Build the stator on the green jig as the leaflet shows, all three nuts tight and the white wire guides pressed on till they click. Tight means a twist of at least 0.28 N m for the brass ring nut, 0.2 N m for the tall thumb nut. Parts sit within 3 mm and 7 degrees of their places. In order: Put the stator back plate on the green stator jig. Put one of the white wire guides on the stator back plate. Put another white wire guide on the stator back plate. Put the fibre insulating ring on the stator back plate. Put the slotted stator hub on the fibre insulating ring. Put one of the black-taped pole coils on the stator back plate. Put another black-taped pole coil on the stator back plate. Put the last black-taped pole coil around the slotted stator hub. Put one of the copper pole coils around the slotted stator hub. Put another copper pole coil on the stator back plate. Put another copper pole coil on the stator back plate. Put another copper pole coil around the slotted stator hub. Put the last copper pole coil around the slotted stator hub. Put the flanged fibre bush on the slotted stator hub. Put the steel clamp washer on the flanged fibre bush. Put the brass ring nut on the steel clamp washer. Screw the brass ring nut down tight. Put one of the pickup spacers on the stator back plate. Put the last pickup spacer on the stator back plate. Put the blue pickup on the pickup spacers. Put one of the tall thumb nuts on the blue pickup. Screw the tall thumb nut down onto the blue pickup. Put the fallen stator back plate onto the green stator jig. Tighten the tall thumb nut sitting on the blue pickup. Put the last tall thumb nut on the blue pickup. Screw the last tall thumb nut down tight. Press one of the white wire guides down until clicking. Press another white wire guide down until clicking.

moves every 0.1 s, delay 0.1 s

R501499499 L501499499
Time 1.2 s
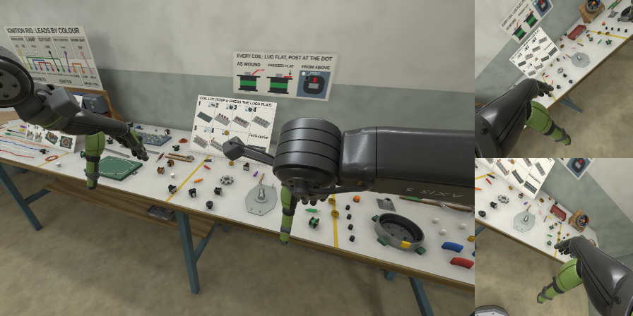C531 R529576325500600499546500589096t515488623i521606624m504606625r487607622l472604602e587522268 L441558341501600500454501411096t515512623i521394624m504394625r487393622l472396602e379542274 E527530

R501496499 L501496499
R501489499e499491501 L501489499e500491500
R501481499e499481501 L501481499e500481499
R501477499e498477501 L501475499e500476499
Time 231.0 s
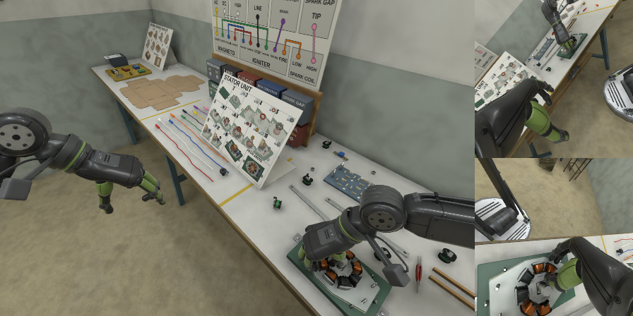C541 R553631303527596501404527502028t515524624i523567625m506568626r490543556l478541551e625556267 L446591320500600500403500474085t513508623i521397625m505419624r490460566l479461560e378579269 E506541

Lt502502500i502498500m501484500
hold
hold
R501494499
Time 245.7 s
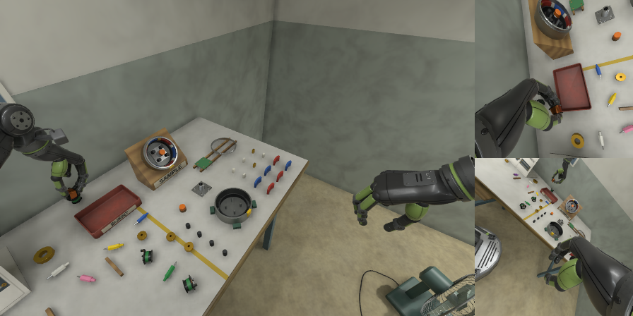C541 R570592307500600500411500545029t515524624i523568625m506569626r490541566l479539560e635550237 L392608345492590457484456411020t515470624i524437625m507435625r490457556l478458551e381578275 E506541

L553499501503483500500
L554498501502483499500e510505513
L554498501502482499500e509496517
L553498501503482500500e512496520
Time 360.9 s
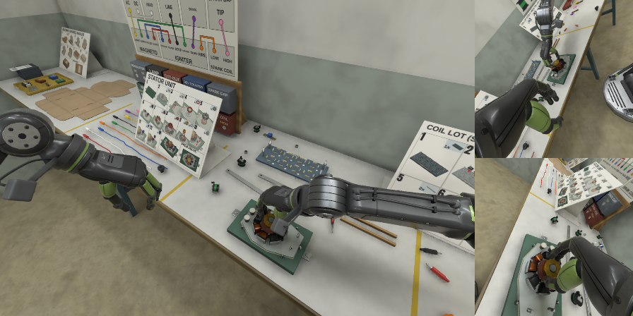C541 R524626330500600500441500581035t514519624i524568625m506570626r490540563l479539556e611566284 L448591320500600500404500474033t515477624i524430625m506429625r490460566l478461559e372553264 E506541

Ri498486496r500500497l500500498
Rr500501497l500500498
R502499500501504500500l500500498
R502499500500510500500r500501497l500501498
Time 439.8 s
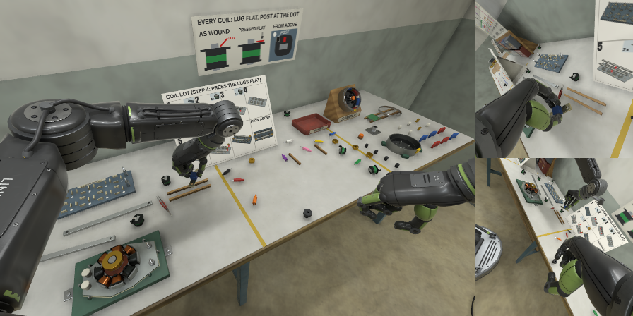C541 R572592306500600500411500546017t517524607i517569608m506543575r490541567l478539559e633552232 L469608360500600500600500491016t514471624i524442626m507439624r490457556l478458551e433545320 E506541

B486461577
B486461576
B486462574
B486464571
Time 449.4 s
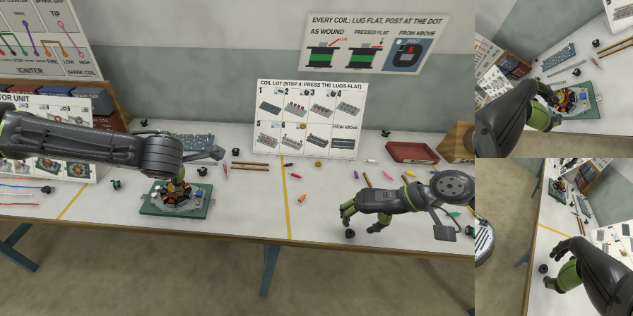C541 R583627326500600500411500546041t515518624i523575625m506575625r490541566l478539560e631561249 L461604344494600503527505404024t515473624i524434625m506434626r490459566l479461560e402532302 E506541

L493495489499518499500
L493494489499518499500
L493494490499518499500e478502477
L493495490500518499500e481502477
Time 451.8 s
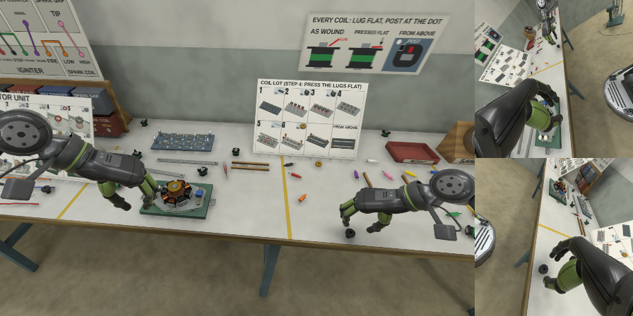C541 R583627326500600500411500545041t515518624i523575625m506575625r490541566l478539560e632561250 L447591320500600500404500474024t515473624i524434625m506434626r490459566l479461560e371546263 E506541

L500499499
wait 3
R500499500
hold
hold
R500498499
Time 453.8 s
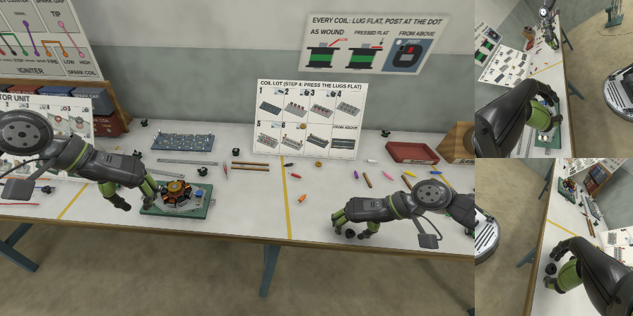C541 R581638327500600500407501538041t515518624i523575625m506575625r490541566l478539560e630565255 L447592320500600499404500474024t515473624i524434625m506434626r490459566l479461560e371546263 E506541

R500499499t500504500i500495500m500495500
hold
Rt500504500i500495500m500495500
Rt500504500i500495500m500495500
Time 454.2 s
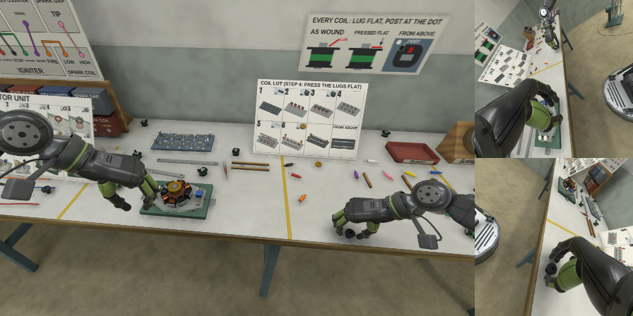C541 R581638327500600500407501538034t515522624i523570625m506571625r490541566l478539560e630565255 L447592320500600499404500474024t515473624i524434625m506434626r490459566l479461560e371546263 E506541

Ri500495500m500495500
Rt500504500i500495500m500495500
Rt500504500i500495500m500495500
Rt500504500i500495500m500495500
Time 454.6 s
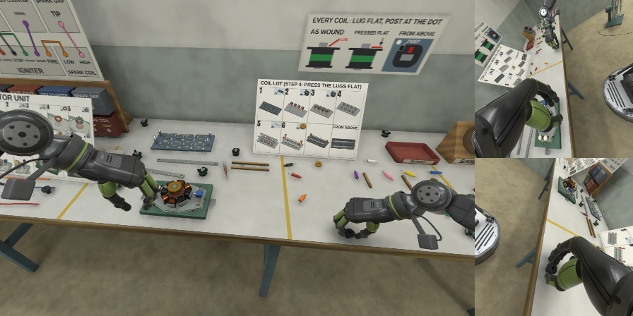C541 R581638327500600500407501538023t515526624i524564625m506564625r490541566l478539560e630565254 L447592320500600499404500474024t515473624i524434625m506434626r490459566l479461560e371546263 E506541

Rt500499500i500495500m500499500
Ri500495500m500501500
Rt500504499i500499499m500498499
Rt501511498i500498499m500495498r500500499l501500499
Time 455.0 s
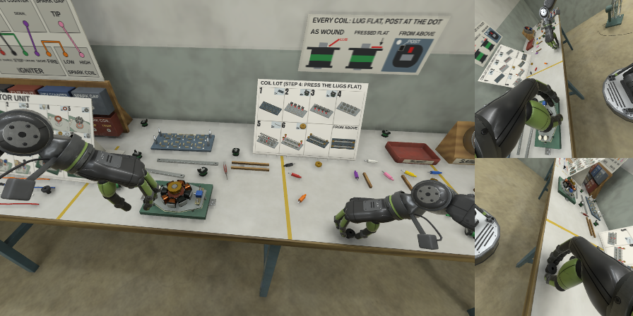C541 R581638327500600500407501538022t515525624i524559626m506563626r490541566l478539560e630565255 L447592320500600499404500474024t515473624i524434625m506434626r490459566l479461560e371546263 E506541

Rt501511498i499498499r500500497l501500497
Ri499497499
R500495499t500509498i499495498m500494498r500500497l501500497
R500490499t500510498r500500497
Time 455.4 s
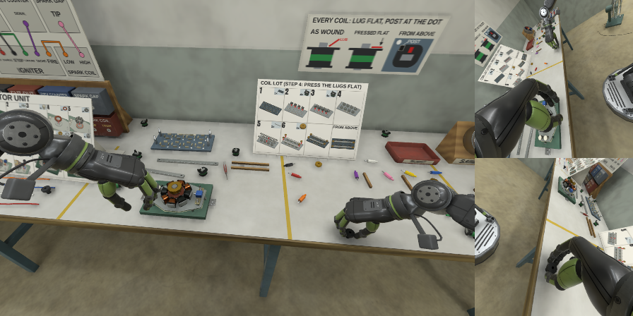C541 R581638327500600500407501538019t515528624i524560625m506563625r490540563l479539557e630565254 L447592320500600499404500474024t515473624i524434625m506434626r490459566l479461560e371546263 E506541

R500481500l500500498
R500472500t501511497r500500497l500500498
R499462499500499500500l500500498
R497456498500498500500t501512497r500501497l500501498
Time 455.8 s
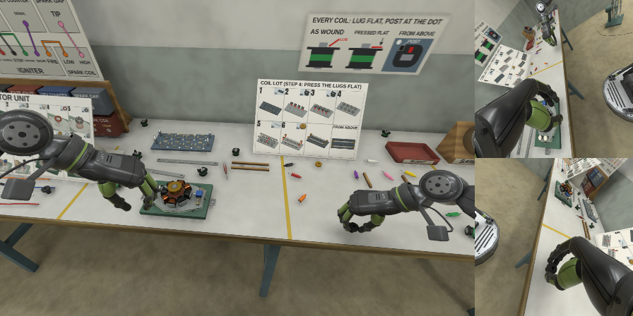C541 R581628327501600500407501538018t515528624i524560625m507562625r490540560l479539554e630563253 L447592320500600499404500474024t515473624i524434625m506434626r490459566l479461560e371546263 E506541

R489455500500496501500m499494498l500501498
R479459502500494501500t501512497i499495499m499493497r500501498
R467471503500494500500t501513497r500501499l500501499e493490521
R458483505500494500500i499494498l500501499
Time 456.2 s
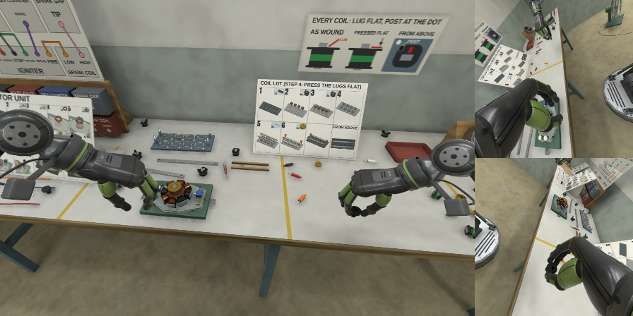C541 R574610328500600500405500531018t515528624i524560625m506562625r490541557l478541552e630559255 L447592320500600499404500474024t515473624i524434625m506434626r490459566l479461560e371546263 E506541

R454492505500494500500r499501499l500501499 L500499499
R452497505500494500500m500493497r499501499
R452499505500494500500t501514496r500501499
R453499504500494501500
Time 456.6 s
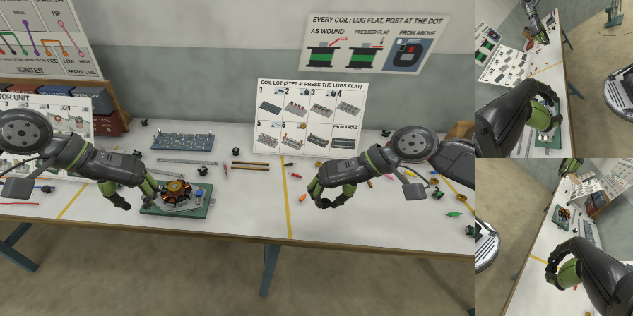C541 R554607330501600500403501522018t515528624i524560625m506562625r490542556l478542551e625557267 L447591320500600499404500474024t515473624i524434625m506434626r490459566l479461560e371545263 E506541

R453499504500494501500e477500531
R454499504500494500500e475497531
R461499504501495500500 Le500499500
R471499503500496501500
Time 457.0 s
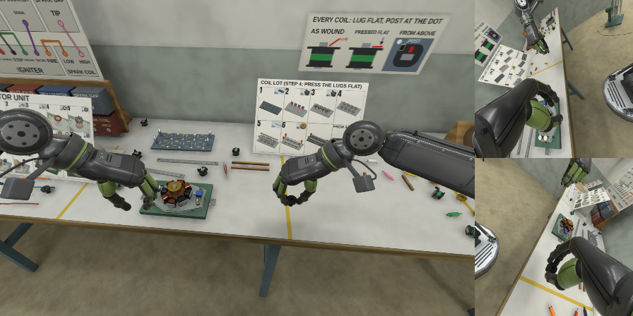C541 R534607333501600499401501513018t515528624i524560625m506562625r490543556l478542551e615556281 L447591320500600499404500474024t515473624i524434625m506434626r490459566l479461560e371545263 E506541

R485498501
hold
R501499499501500500500
hold
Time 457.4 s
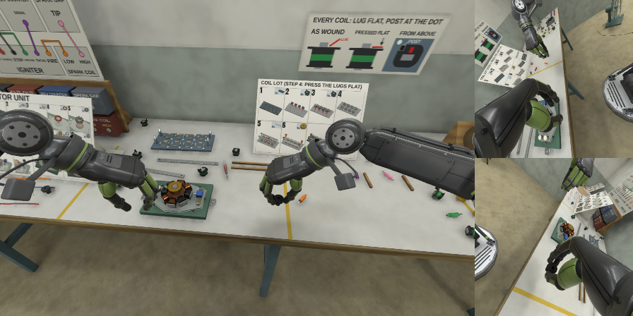C541 R528608333500600499401500511018t515528624i524560625m506562625r490543556l478542551e610557286 L447592320500600499404500474024t515473624i524434625m506434626r490459566l479461560e372545263 E506541

hold
B501501501
B505508510
R501499499 B511520527
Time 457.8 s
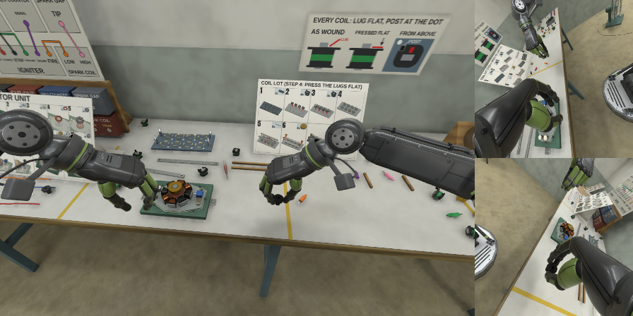C541 R528608334500600500401500511018t515528624i524560625m506562625r490543556l478542551e610557286 L447591320500600499404500474024t515473624i524434625m506434626r490459566l479461560e371545263 E506541

B518533544
B522542555
B524546559
B523543557
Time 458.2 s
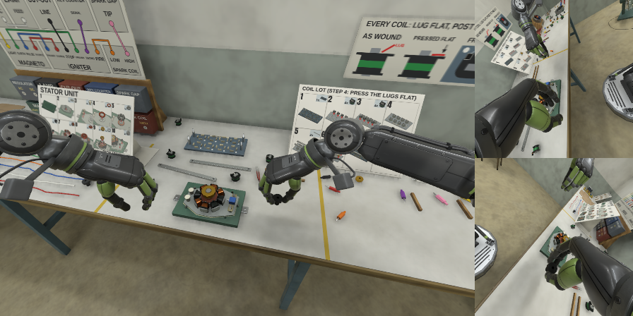C541 R527608334500600500401500511018t515528624i524560625m506562625r490543556l478542551e612557282 L446592320500600499404500473024t515473624i524434625m506434626r490459566l479461560e374546264 E506541

B519536548
B512523531
B505510513
hold
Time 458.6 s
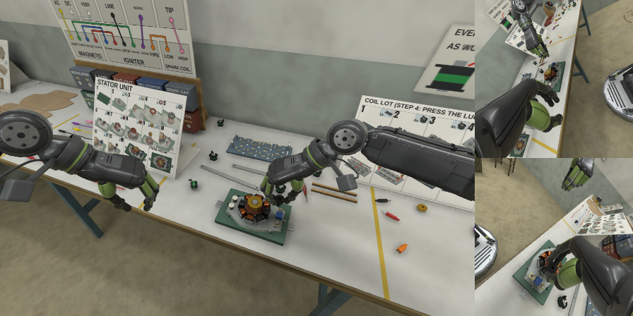C542 R529607332501600500401501511018t515528624i524560625m506562625r490543556l478542551e614557283 L448592319501600499404501474024t515473624i524434625m506434626r490459566l479461560e375545262 E506541

hold
hold
hold
hold
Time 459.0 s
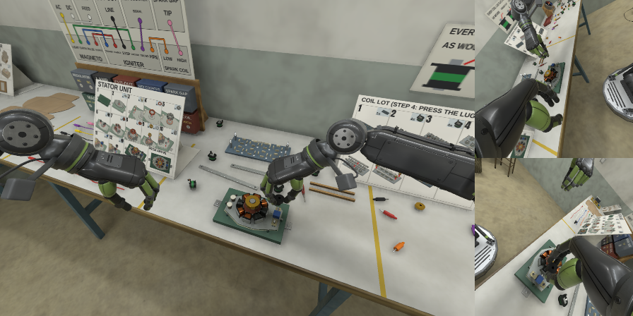C541 R528608334500600500401500511018t515528624i524560625m506562625r490543556l478542551e609557286 L447591320500600500404500474024t515473624i524434625m506434626r490459566l479461560e371545264 E506541

hold
hold
hold
hold
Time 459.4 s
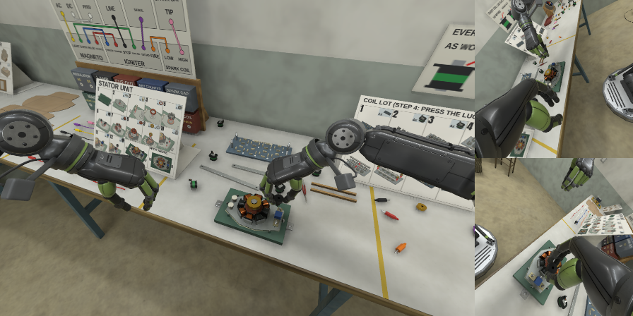C541 R528608334500600500401500511018t515528624i524560625m506562625r490543556l478542551e610557286 L447592320500600499404500473024t515473624i524434625m506434626r490459566l479461560e372545263 E506541

R502516499
R503532499500501500500
R504538499
R504535499
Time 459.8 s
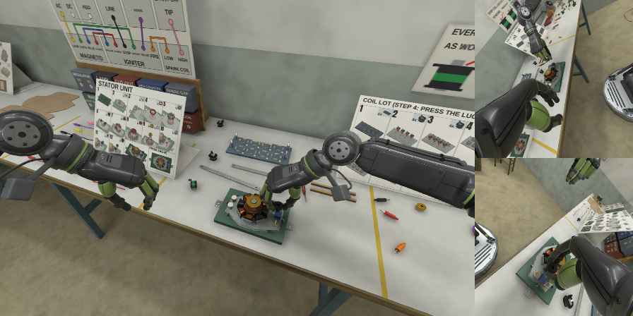C541 R529617333500600500401500511018t515528624i524560625m506562625r490543556l478542551e610561286 L447592320500600499404500474024t515473624i524434625m506434626r490459566l479461560e372545263 E506541

R503522499
hold
hold
hold
R499500498502500502500
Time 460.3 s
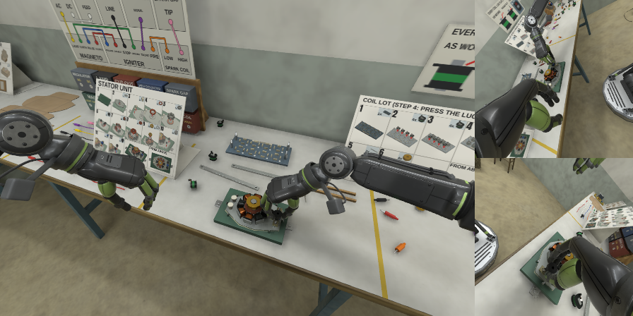C541 R529625333500600500401500511018t515528624i524560625m506562625r490543556l478542551e610566285 L447592320500600499404500474024t515473624i524434625m506434626r490459566l479461560e371545263 E506541

R498502496503500503500
R499504496e502500498
R500504498
R500503499
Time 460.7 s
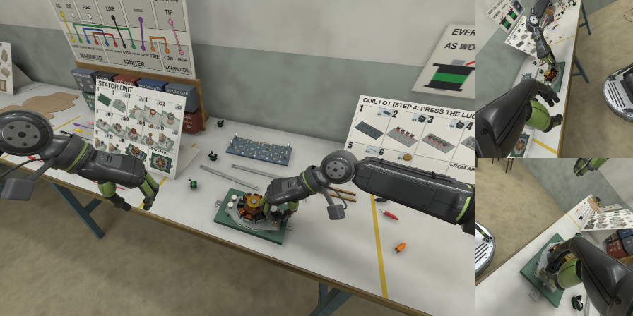C541 R529626333498600502401497511018t515528624i524560625m506562625r490543556l478542551e611566284 L447592320500600499404500474024t515473624i524434625m506434626r490459566l479461560e371545263 E506541

R501503499
R501504499
R501505499
R501505499t502514496i498493498m500492497
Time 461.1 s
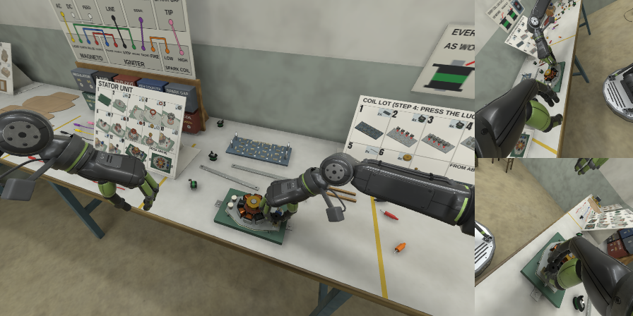C541 R528627333497600503401497511018t515528624i524560625m506562625r490543556l478542551e611567284 L447592320500600499404500474024t515473624i524434625m506434626r490459566l479461560e372545263 E506541

hold
hold
R502499499
R502495499
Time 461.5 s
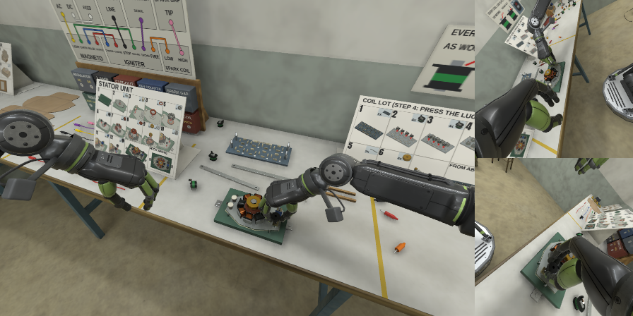C541 R528628333497600503401497511018t516528624i523560625m506562625r490543556l478542551e611567284 L447592320500600499404500474024t515473624i524434625m506434626r490459566l479461560e372545263 E506541

R501495499
hold
hold
hold
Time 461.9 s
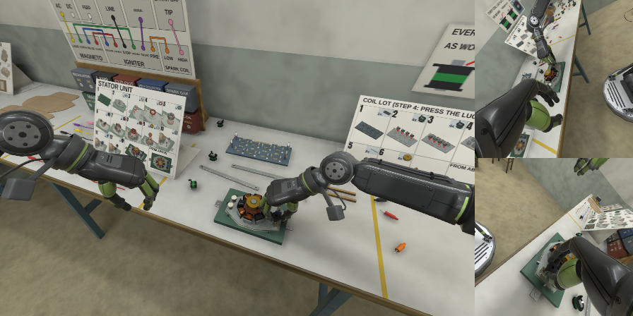C541 R528626333498600502401497511018t516528624i523560625m506562625r490543556l478542551e611566284 L447592320500600499404500474024t515473624i524434625m506434626r490459566l479461560e372545263 E506541

R502498498500500501500
R503498498500500502500
R502499498500500502500t500514496
R501500498
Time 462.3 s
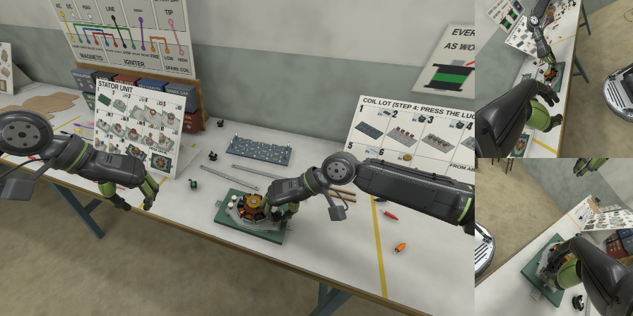C541 R529626332496600502401496511018t516528624i523560625m506562625r490543556l478542551e611567283 L447592320500600499404500474024t515473624i524434625m506434626r490459566l479461560e372545263 E506541

R501501499
R501502499
R501503499
R501504499
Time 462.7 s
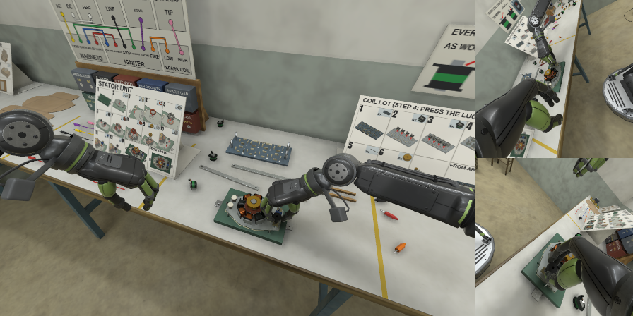C541 R529627332495600502401495511018t516528624i523560625m506562625r490543556l478542551e612567283 L447592320500600499404500474024t515473624i524434625m506434626r490459566l479461560e372545263 E506541

R501503499
hold
hold
hold
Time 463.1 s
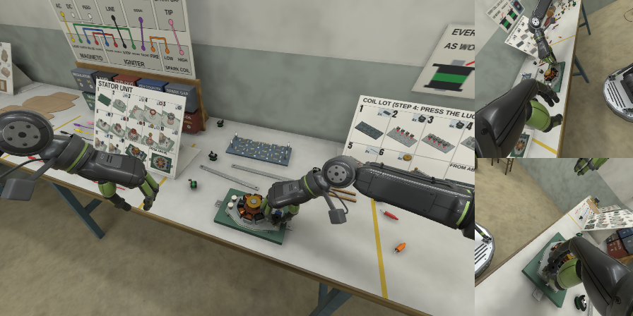C541 R529628332495600502401495511018t516528624i523560625m506562625r490543556l478542551e612568283 L447592320500600499404500474024t515473624i524434625m506434626r490459566l479461560e372545263 E506541

hold
R500501499499500497500
R500502499498502495500
R500501499498515497500
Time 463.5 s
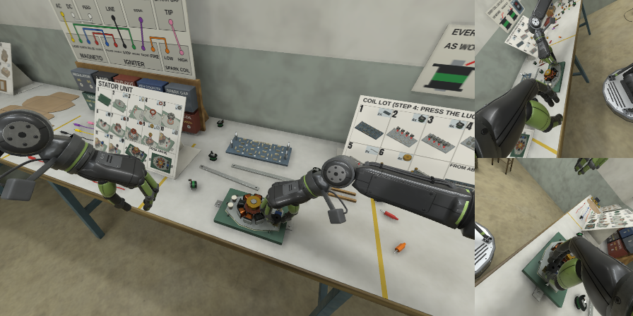C541 R529629332497600502401497511018t515529624i523560625m506563625r490543556l478542551e611568283 L447592320500600499404500474024t515473624i524434625m506434626r490459566l479461560e371545263 E506541

R501501498499528499500
R502501498500533500500
R502501498499534501500e507508491
R502501498499535501500
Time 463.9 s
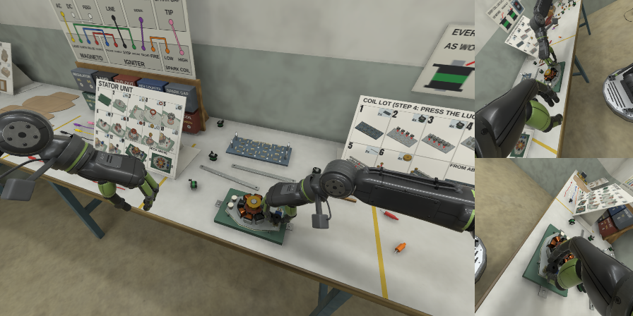C541 R529629333501600500410500544018t514529624i523560625m506563625r490543556l478542551e613565282 L447592320500600499404500474024t515473624i524434625m506434626r490459566l479461560e372545263 E506541

R502501498500538500500
R502501498500541500500t504512497m500490496
R503501498500544500500
R504501498499546500500
